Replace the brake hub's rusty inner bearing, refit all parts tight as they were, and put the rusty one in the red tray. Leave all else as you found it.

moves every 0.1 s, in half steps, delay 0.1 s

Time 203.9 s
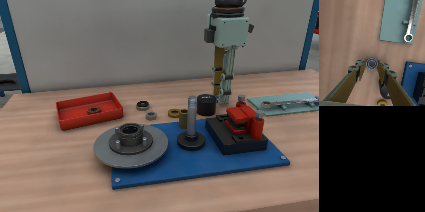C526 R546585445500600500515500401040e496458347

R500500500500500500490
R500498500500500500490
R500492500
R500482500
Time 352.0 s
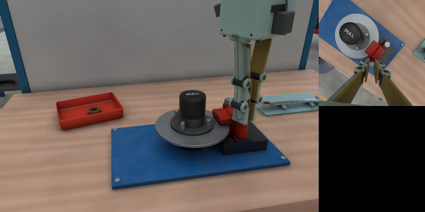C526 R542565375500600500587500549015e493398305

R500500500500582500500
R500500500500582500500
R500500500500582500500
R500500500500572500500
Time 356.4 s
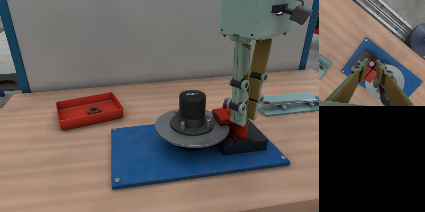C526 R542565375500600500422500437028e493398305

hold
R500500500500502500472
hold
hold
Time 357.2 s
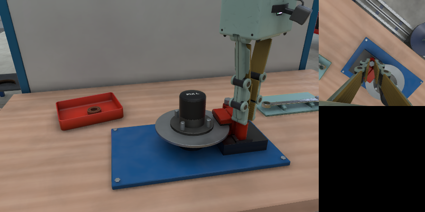C526 R542565375499600500422500437015e493398305

R499500499500540500500
R500500500500568500500
R499500499499580499500
R499500499500582500500
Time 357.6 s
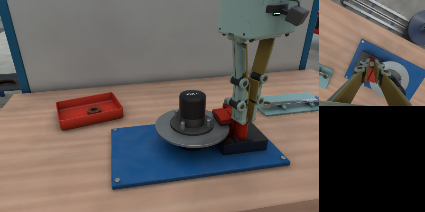C526 R542565375500600500405500468015e493398305

R499500499499580499500
R499500499499580499500
R499500499499582499500
R499502499499582499500
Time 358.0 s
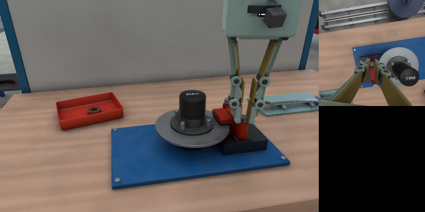C526 R542565375500600500404500528015e493398305

R499502499499572499500
R500500500500490500500
hold
hold
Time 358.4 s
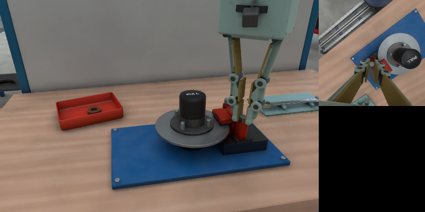C526 R542565375500600500413500549015e493398305

hold
hold
R500500500500508500500
R500500500500518500500
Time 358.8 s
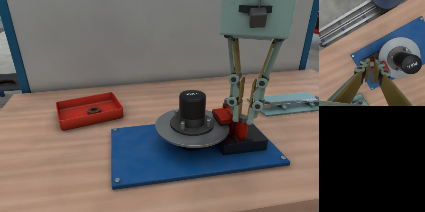C526 R542565375500600500411500546015e493398305

R500500500500518500500
hold
hold
R500500500500506500517
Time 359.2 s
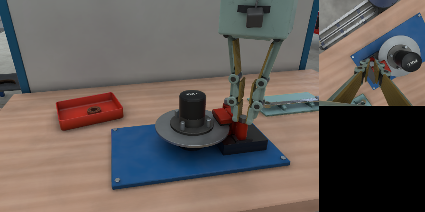C526 R542565375500600500414500551015e493398305

hold
hold
hold
R500496500
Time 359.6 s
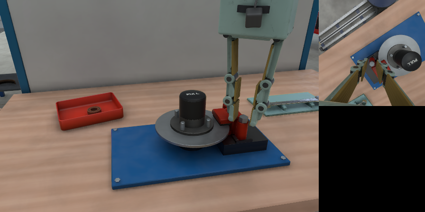C526 R542565375500600500415500553032e493398305

R500474500
R500452503500496500500
R497458517500472500500
R495482535499446501500
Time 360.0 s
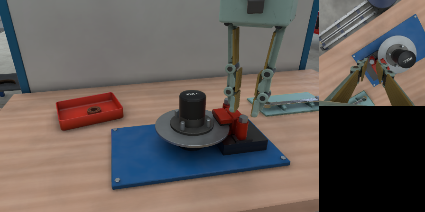C526 R542557376500600501411500546032e491395303

R493500551499432501503
R491500555499430501503
R490500556500430500503
R491502552501432499500
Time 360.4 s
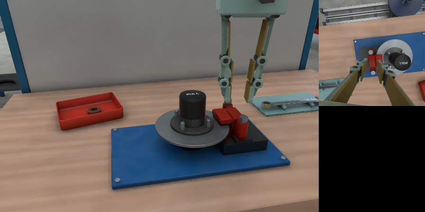C526 R540557387499600499400499496035e490400309

R491502544503432500500
R495502535503432500500
R498506524503432500500
R500506514501436499500
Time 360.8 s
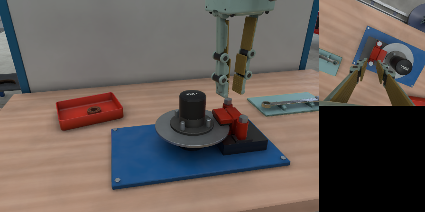C526 R539558395500600499415499447035e489404314

R500502506500460500500
R499500501
hold
hold
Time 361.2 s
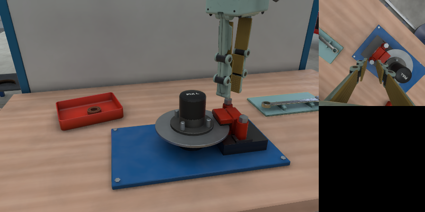C526 R539558396500600499426499433035e489404315

R500504500
R500510500
R500518500501502499500
R500520500501504499500
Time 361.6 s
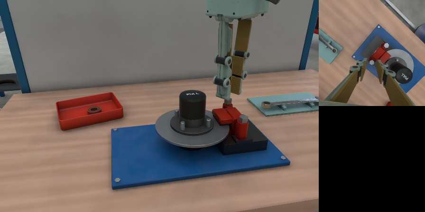C526 R539560396500600499425500434035e490405315

R500518500
R500514500501502501500
hold
R500502500
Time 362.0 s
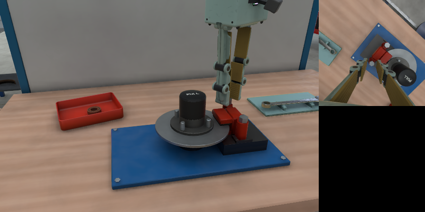C526 R539563396500600500424500435035e491406316

hold
R500500500500500500465
hold
hold
hold
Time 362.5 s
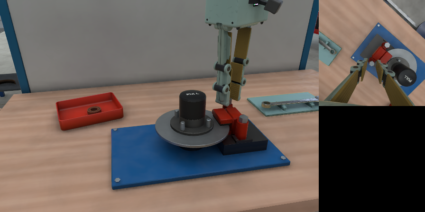C526 R538563396500600500424500435020e491406316

hold
hold
hold
hold
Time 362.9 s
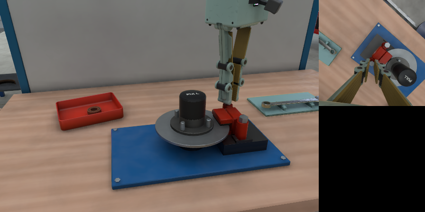C526 R539563396500600500424500435015e491406316

hold
R500502500
hold
R500504500
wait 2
R500504500500536500500
R500504500500570500500
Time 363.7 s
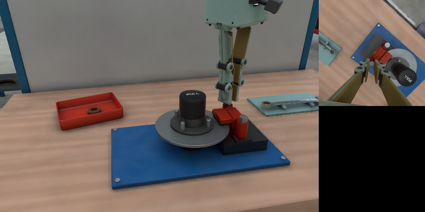C526 R539563396500600500418500443015e491406316

R500504500499584499500
R500504500499584499500
R500504500500584500500
R500504500500584500500
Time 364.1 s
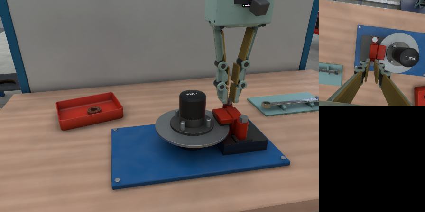C526 R539563396500600500400500501015e491406316

R500504500500584500500
R500504500500584500500
R500504500500584500500
R500504500500584500500
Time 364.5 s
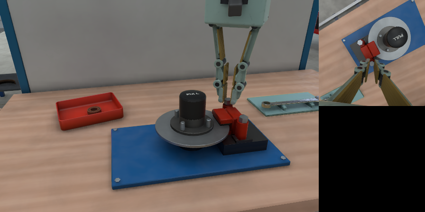C526 R539563396500600500419500559015e490406316

R500504500500584500500
R500504500499584501500
R500504500499584501500
R500504500500586500500
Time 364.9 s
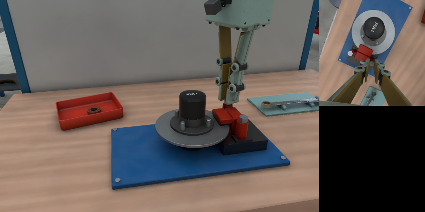C526 R539563396500600500469500595015e490406316

R500504500500586500500
R500504500499584501500
R500504500499584501500
R500504500500584500500
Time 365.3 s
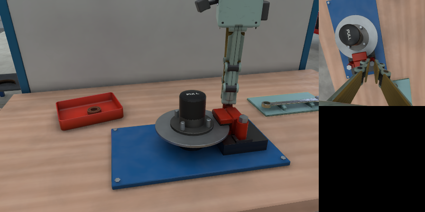C526 R539563396500600500531500595015e490406316

R500504500500584500500
R500504500500584500500
R500504500500584500500
R500504500500584500500
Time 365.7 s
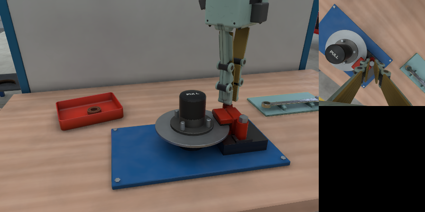C526 R539563396501600500581500559015e490406316

R500504500501584501500
R500504500500584500500
R500504500500586500500
R500504500501586501500
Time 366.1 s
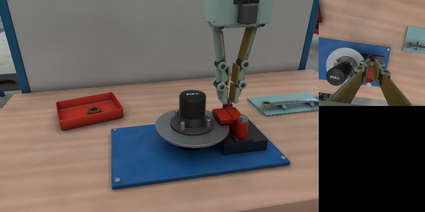C526 R539563396500600500600500500015e490406316

R500504500500562500500
R500504500500528500500
hold
hold
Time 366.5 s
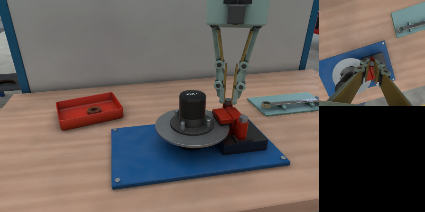C526 R539563396500600500596500472015e490406316

R500500500
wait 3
R500500500500500500513
hold
hold
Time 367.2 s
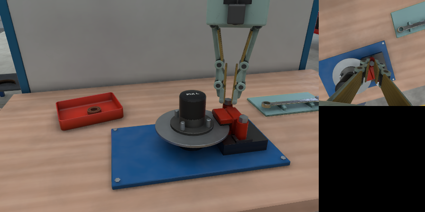C526 R539563396500600500596500472022e490406316

hold
R500500500500496500500
R500502500500470500500
R500502500501438501500
